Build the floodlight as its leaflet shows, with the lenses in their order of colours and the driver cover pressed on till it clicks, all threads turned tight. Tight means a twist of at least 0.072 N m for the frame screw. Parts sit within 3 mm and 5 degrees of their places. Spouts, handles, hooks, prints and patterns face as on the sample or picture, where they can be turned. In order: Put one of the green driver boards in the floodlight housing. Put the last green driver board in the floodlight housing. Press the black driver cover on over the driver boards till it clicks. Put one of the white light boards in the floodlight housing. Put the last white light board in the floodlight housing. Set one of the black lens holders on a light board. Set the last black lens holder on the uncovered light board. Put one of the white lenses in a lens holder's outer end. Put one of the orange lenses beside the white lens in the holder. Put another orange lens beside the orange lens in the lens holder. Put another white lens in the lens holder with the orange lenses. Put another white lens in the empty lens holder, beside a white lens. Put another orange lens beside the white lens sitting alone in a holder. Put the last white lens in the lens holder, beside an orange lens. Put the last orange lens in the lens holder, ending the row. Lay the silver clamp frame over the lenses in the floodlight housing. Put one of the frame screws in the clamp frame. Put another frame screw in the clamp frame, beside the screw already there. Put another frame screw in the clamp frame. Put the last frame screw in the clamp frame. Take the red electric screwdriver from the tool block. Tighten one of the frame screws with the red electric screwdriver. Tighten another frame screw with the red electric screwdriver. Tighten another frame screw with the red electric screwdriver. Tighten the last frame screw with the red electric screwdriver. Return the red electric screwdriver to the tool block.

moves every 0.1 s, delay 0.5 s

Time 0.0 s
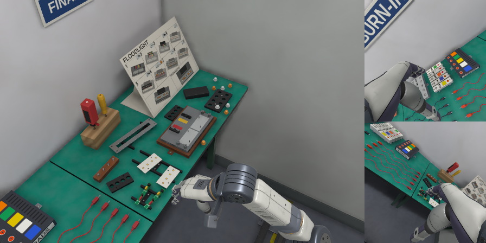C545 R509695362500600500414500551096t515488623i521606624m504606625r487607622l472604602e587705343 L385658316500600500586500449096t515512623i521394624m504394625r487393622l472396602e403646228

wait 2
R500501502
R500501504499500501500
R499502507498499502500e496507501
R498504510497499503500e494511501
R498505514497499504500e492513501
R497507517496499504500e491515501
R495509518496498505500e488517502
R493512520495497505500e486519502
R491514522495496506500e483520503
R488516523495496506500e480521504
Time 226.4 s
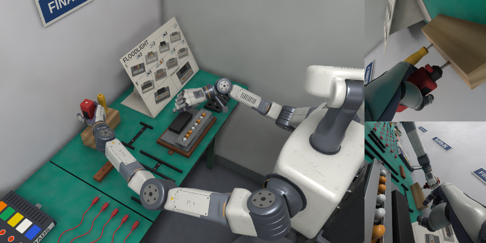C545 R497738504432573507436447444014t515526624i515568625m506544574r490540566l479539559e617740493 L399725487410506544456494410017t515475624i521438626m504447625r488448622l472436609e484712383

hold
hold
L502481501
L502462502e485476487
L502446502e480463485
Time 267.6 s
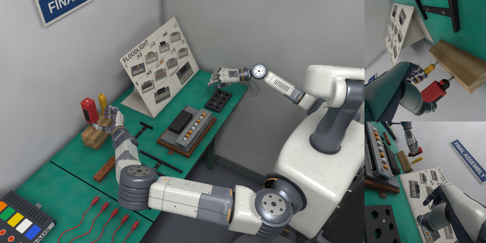C545 R538738546439573530421447470014t515526624i515568625m506544574r490540566l479539559e651732497 L422726476410510543456482412062t515492624i521415625m504415625r487414621l473412609e472674366

hold
hold
hold
hold
hold
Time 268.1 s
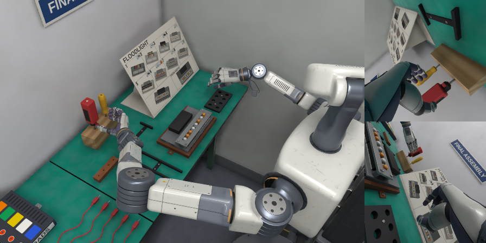C545 R538738546439573530421447470014t515526624i515568625m506544574r490540566l479539559e651732497 L424726475410510543456482412062t515492624i521415625m504415625r487414621l473412609e472674364

hold
hold
hold
hold
hold
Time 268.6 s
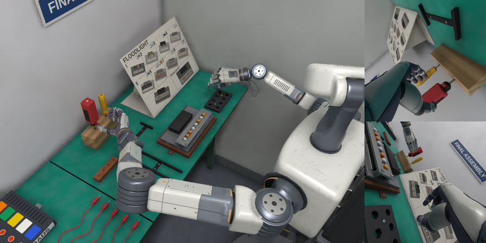C545 R538738546439573530421447470014t515526624i515568625m506544574r490540566l479539559e651732497 L424726475410510543456482412062t515492624i521415625m504415625r487414621l473412609e472674364

hold
hold
hold
hold
hold
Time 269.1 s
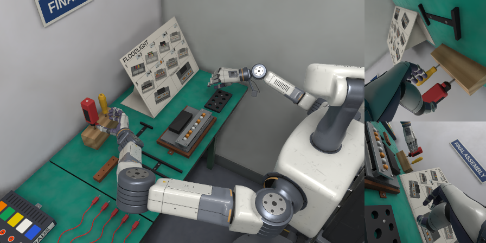C545 R538738546439573530421447470014t515526624i515568625m506544574r490540566l479539559e651732497 L424726475410510543456482412062t515492624i521415625m504415625r487414621l473412609e472674364

done
